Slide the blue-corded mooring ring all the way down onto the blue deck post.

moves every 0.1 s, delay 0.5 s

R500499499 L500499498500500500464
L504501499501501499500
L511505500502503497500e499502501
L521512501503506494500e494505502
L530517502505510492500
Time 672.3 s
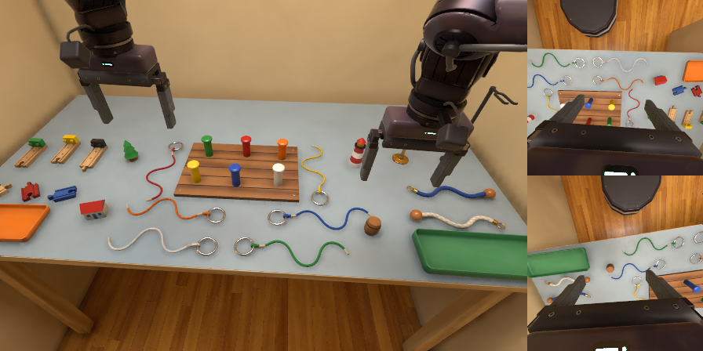C544 R561588337500600500401500513110e595505270 L446572358500600500401500513110e418502287

L538521503507512491500
L542524504508513490500
L544527504509514490500e487528515
L544529504509515490500e490530517
L544531504509515491500
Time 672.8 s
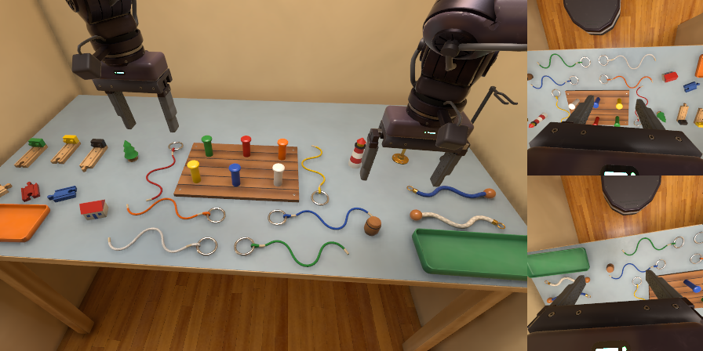C544 R561588337500600500401500513110e595505270 L453576359507600503402506520074e416503287

L544533503510515493500
R501500498 L543535503510515494500
L542537503510515495500
L539540503510514496500e517518519
L536542503510514497500e519518518
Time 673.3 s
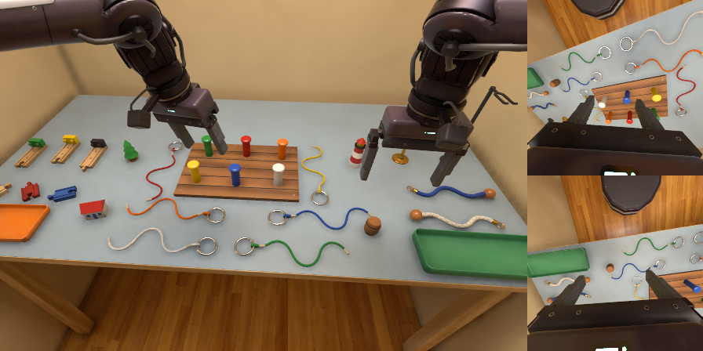C544 R561588337500600500401500513110e595505270 L473589361524596513411516543074e409515293

L532544502509514499500e522522519
L528547501509514500500e523524518
L521546501509513501500
L514543501507512502500e516529513
L507534500505509502500e511528510
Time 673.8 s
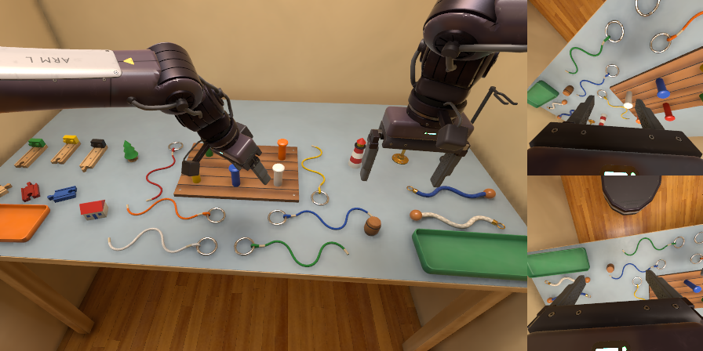C544 R561588337500600500401500513110e595505270 L498611364539589521431514571074e414525302

L502523499503505501500e507519506
L501512499e505509503
hold
L500500499
hold
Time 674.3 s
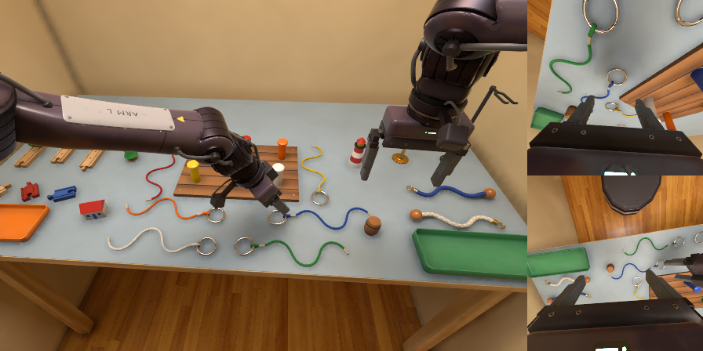C544 R561588337500600500401500513110e595505270 L510635365543587523450502587074e424537310

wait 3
L499499498
hold
hold
L500500499
L501505500
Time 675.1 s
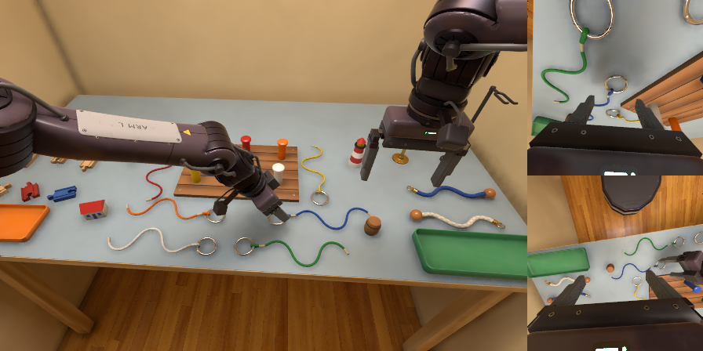C544 R561588337500600500401500513110e595505270 L511640365544587524452500588074e426542311

L502511500
L503516501
L503519502
L502518500
L501512499
L500506499
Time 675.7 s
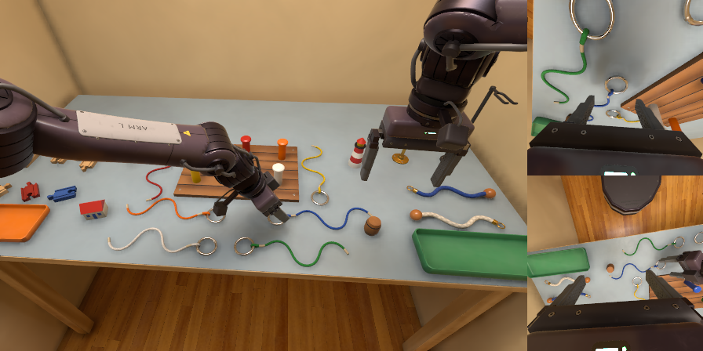C544 R561588337500600500401500513110e595505270 L511641365544587524452500588074e426543312

hold
hold
L499499499500500500460
L499499499500500500460
L500499499501500500460
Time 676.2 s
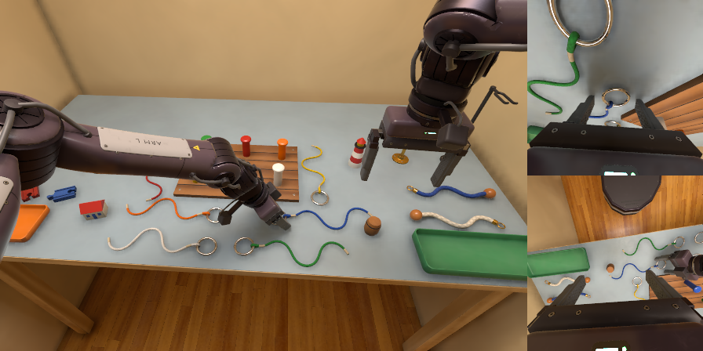C544 R561588337500600500401500513110e595505269 L512650365544587523452500588074e429549313

L500499499501500500460
L499499499500500500460
L499499499500500500490
L500499499500500500490
L500499499500500500490
hold
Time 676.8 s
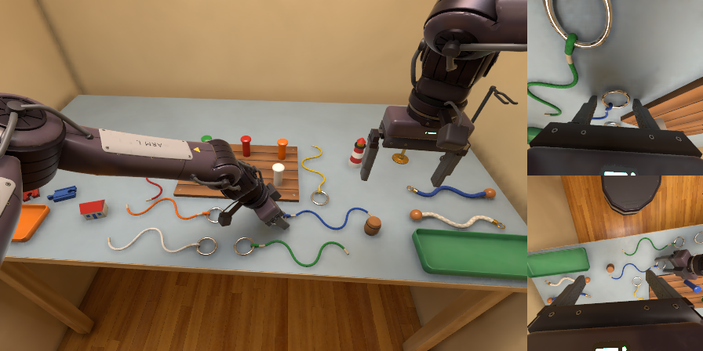C544 R561588337500600500401500513110e595505269 L512651366544587524452500588057e429549313

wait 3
L500493499e501496500
L500486499e502492500
L499476499e497486498
L498468499e495484497
L496460503e493479495
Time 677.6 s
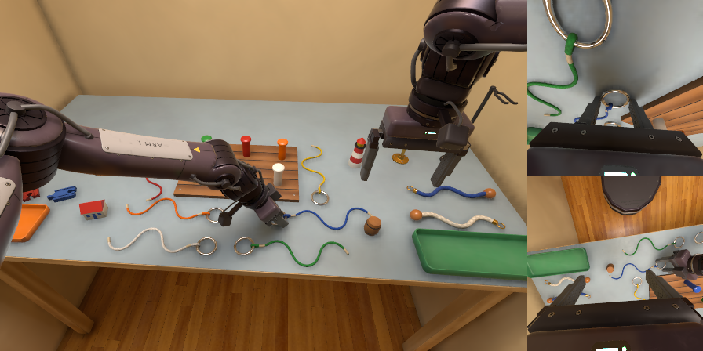C544 R561588337500600500401500513110e595505270 L512651366544587524452500588051e429549313

L493457507e493478494
L483462516e492483494
L474472524e492490495
L469484530e494497497
L466493533
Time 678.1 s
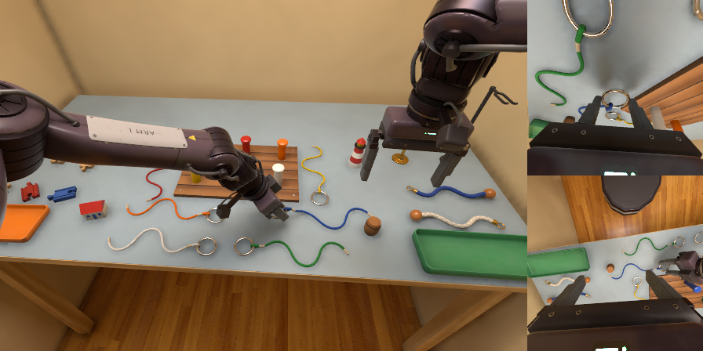C544 R561588337500600500401500513110e595505270 L512642366544587524452499588051e427543312

L465498534e498512502
L467499532
L471500528
L476502522
L485506513
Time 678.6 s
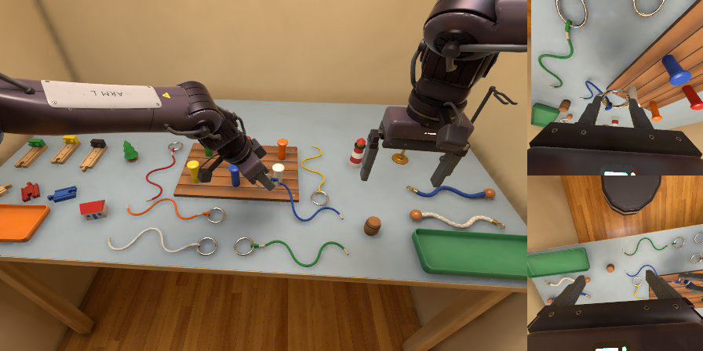C544 R561588337500600500401500513110e595505270 L502625376544587524452500588051e422535309

L494508505
L499505501
L500502499
hold
hold
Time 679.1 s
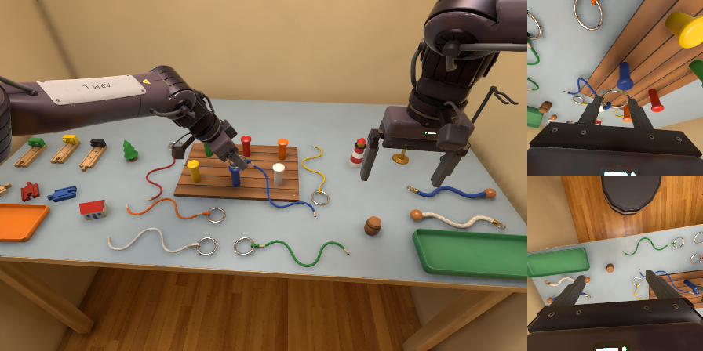C544 R561588337500600500401500513110e595505269 L485625393544587524452500588051e422540310

hold
hold
hold
L500503500
L500507500
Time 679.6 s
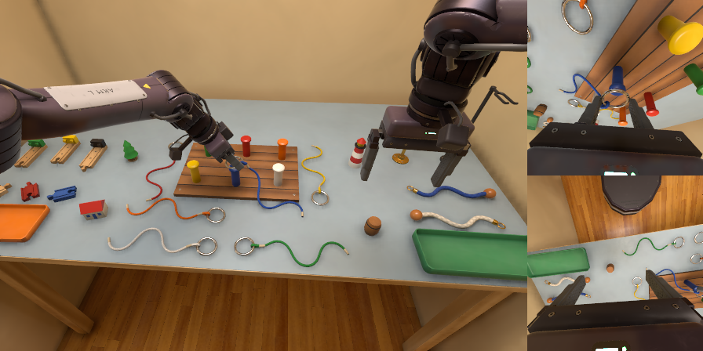C544 R561588337500600500401500513110e595505269 L483628395544587524452500588051e423542310

L501508500
L500508500
L500509499
L500508499
L500508499
L500510499
L500515499
L500519498
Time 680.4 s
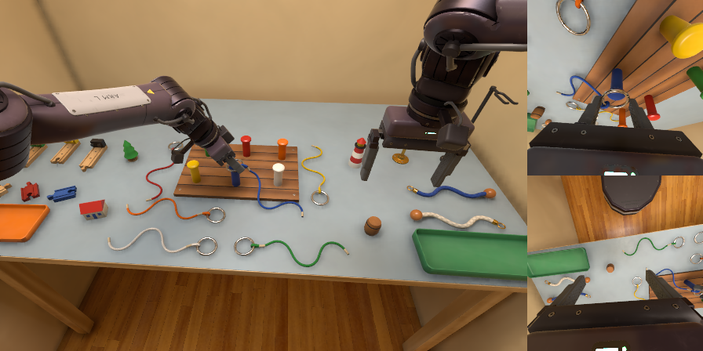C544 R561588337500600500401500513110e595505269 L483631395544587524452500588051e424544311

L500521498
L500520499
L500515498
L500509498
L500504499
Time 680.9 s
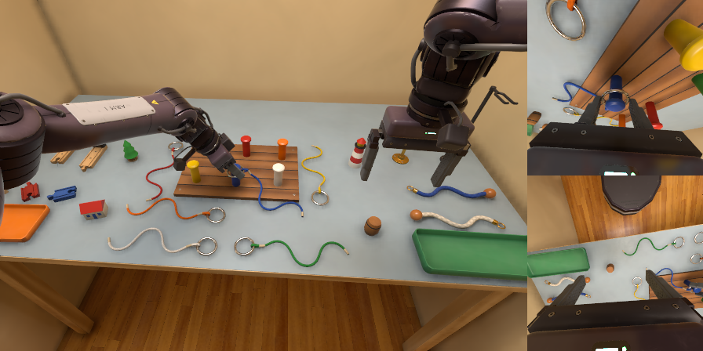C544 R561588337500600500401500513110e595505269 L483638396544587524452500588051e425548312

hold
hold
hold
L500499498500500500523
hold
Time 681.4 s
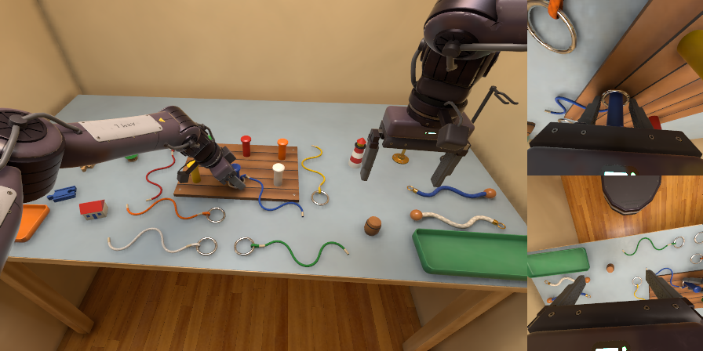C544 R561588337500600500401500513110e595505269 L483648395544587524452500588051e427554312

hold
hold
hold
hold
L500496499
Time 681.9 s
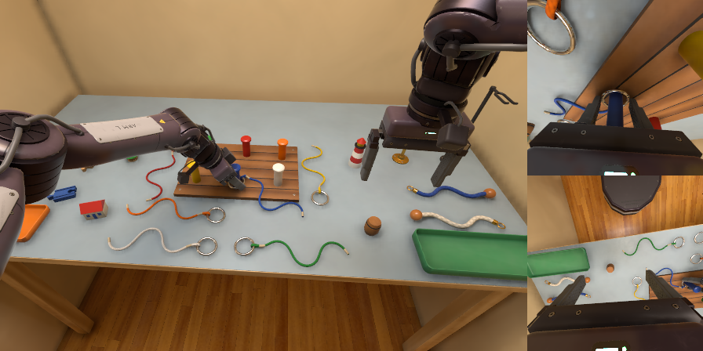C544 R561588337500600500401500513110e595505269 L483648396544587524452500588051e427554313

L500491499
L500482499
L500474498
L500465498
L500459498
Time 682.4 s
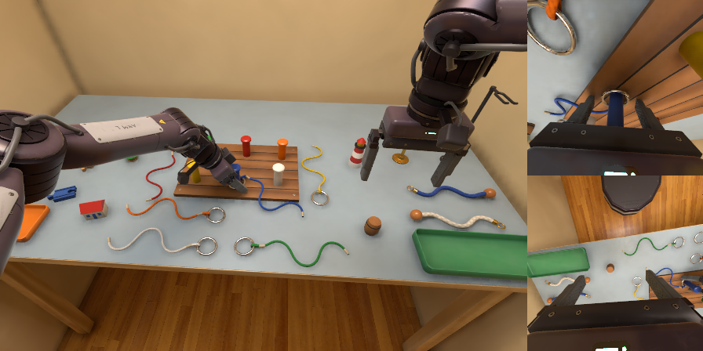C544 R561588337500600500401500513110e595505269 L483648395544587524452500588074e427554313

L500458499e501479498
L500463499e502481498
L500471498e504486499
L500479499
L500488499
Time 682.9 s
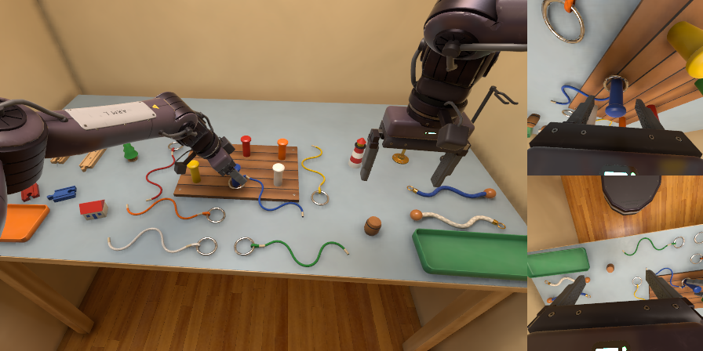C544 R561588337500600500401500513110e595505269 L483637395544587524452499588074e424548311

hold
hold
L500499498
hold
hold
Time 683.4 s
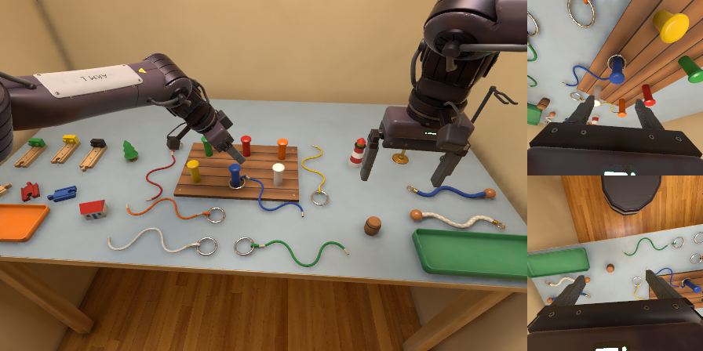C544 R561588337500600500401500513110e595505270 L483619396544587524452500588074e422538310

hold
L500499499
hold
hold
hold
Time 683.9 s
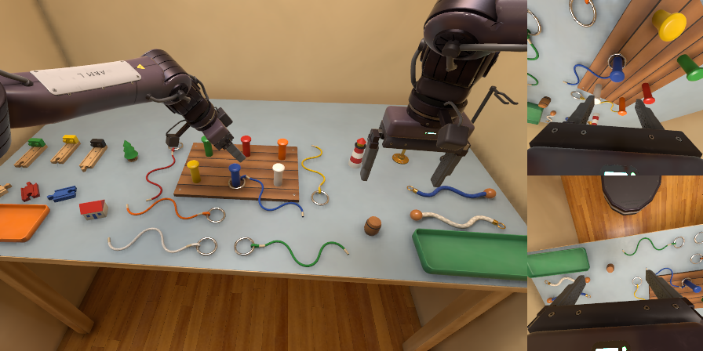C544 R561588337500600500401500513110e595505269 L483618395544587524452500588074e422538309

hold
hold
hold
hold
hold
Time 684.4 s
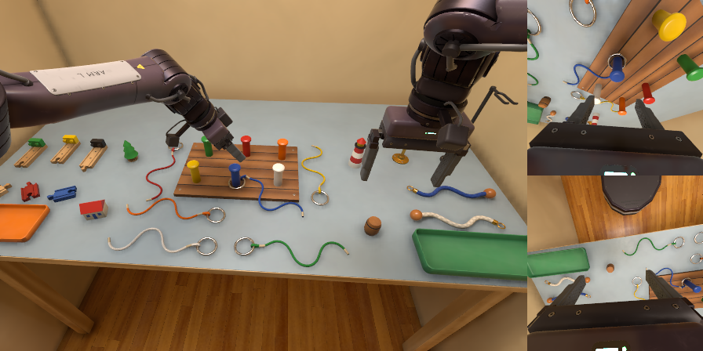C544 R561588337500600500401500513110e595505269 L483618396544587524452500588074e422538309

done
